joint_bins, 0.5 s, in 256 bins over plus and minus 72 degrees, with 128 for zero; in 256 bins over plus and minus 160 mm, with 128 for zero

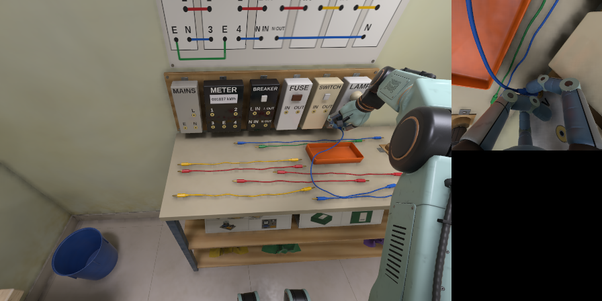R joints 29 37 58 19 58 -36, 634 -286 65, 36 1 -93, 93 2 36, 18, tips 0 28 102, 11 1 129, -11 2 129. Torso joints 106. Base. Camera 74 205 535, 70 -4 -72, -6 -100 0

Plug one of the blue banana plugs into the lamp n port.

129 125 134 133 122 124 5 128 128 128 128 128 128 128 128 128 128 128 128 128
